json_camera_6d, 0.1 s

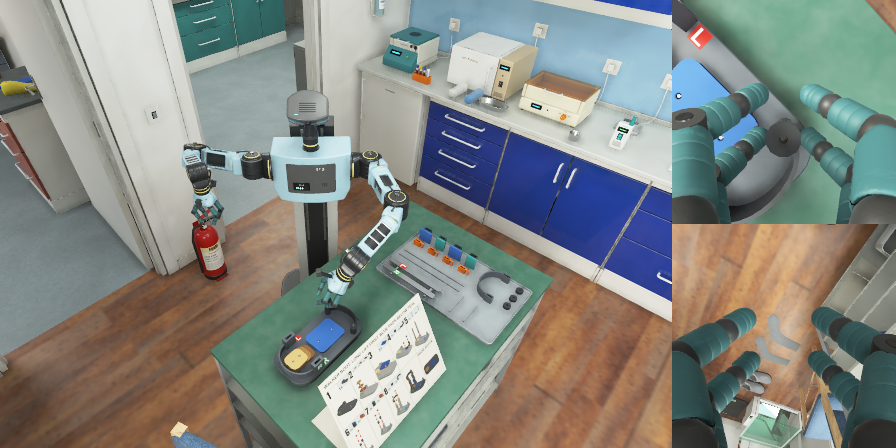R -498 -24 1730, 1 74 67, 97 17 -19, 37, tips 19 -26 131, 19 27 131, -19 27 131, -19 -27 131. L -43 257 1511, -49 66 57, -4 -67 74, 21, tips 18 19 131, 19 -18 131, -19 -19 131, -19 19 131. Base. Camera 1314, -1 -74 -67
{"right": {"position": [-0.498, -0.024, 1.730], "rotation": [0.256, -0.651, 0.715, 0.967, 0.168, -0.194], "gripper": 0.037, "thumb": [0.019, -0.026, 0.131], "index": [0.019, 0.027, 0.131], "middle": [-0.019, 0.027, 0.131], "ring": [-0.019, -0.027, 0.131]}, "left": {"position": [-0.043, 0.257, 1.511], "rotation": [-0.869, -0.341, -0.357, -0.043, -0.668, 0.743], "gripper": 0.021, "thumb": [0.018, 0.019, 0.131], "index": [0.019, -0.018, 0.131], "middle": [-0.019, -0.019, 0.131], "ring": [-0.019, 0.019, 0.131]}, "base": [0.000, 0.000, 0.000]}

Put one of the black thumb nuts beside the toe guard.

{"right": {"position": [-0.498, -0.024, 1.730], "rotation": [0.256, -0.651, 0.715, 0.967, 0.168, -0.193], "gripper": 0.037, "thumb": [0.019, -0.027, 0.131], "index": [0.019, 0.027, 0.131], "middle": [-0.019, 0.027, 0.131], "ring": [-0.019, -0.027, 0.131]}, "left": {"position": [-0.044, 0.264, 1.518], "rotation": [-0.868, -0.343, -0.359, -0.043, -0.668, 0.743], "gripper": 0.021, "thumb": [0.018, 0.019, 0.131], "index": [0.019, -0.019, 0.131], "middle": [-0.019, -0.006, 0.127], "ring": [-0.019, 0.007, 0.127]}, "base": [0.000, 0.000, 0.000]}
